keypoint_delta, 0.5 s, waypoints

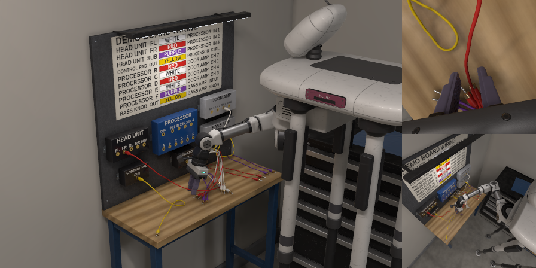R -36 1076 2017, -23 97 -12, -43 0 90, 26. Camera 1117, 0 38 93, 100 0 0

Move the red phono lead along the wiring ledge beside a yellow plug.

R500500500489500524511500477
